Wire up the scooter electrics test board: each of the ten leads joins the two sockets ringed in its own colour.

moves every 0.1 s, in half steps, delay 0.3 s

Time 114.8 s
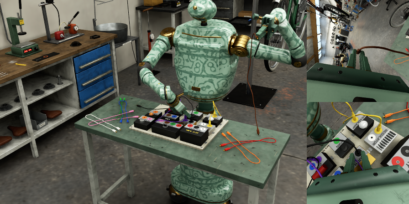C525 R541731689558578524533504406020e480678742 L617615655435525428506596528011e693659704

R455418489513520532500 L435562488507530526500e497540521
R451420494513518532500 L437568491506530524500
R446424504512518530500 L437576495509530521500
R438426514513518532500 L433582500509532518500
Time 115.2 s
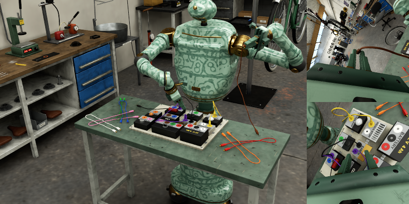C525 R532714685543587523517517403040e477664738 L603625652418514444494594533011e692668707

R431436530513518532500 L429586505509532513500
R430450546513518532500 L430588510511528510500
R427464560512518533500 L429590515512526504500
R427478571512518533500 L428590521512524500500
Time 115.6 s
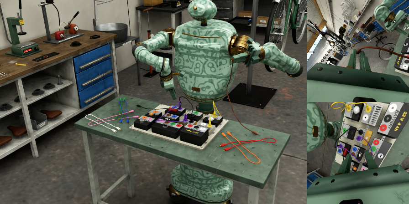C525 R520697686526593527498528404040e475648737 L588641652406504465488590541011e690675709

R431492581515518533500 L427590523513522494500
R436504585515518533500e460484545 L426590526516520487500e482482450
R440514587512516533500 L426590526518518484500e481462438
R443524589513516535500 L428590528520514480500e472466435
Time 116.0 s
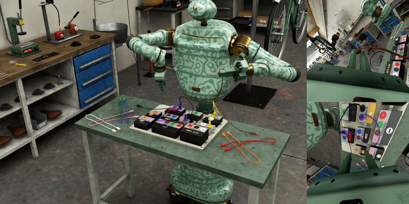C525 R505691699507594532477533408040e468637744 L573660656401502483493586550011e686680703

R448532589513516535500 L431588530522508476500e461488440
R451538589512516533500 L432586532525506472500e448512446
R453542590512516533500 L433582529525504469500e436538456
R455546589512516533500 L437576529524500468500
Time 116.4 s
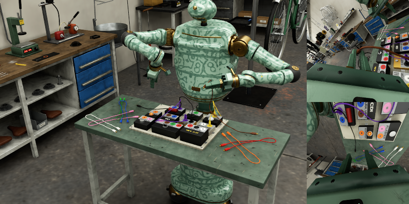C525 R492694717489591540458533415040e459634754 L558678662401515496509578562011e680676692

R458554587511516536500 L440574529524498468500
R462558582510514534500 L445566526525496469500
R466562579510514534500 L448562527525494469500
R468566576510516534500 L451558524525492469500
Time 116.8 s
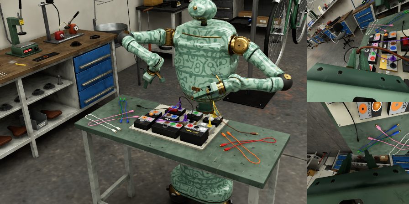C525 R482703736473582550440526424040e454635762 L544695668407536502526562574011e667683682

R471572569508516535500 L451554524526490471500
R476574558507514533500 L454552525528490473500
R483574547505514530500 L456550524528490473500
R487566532505510523500 L456548521526490474500
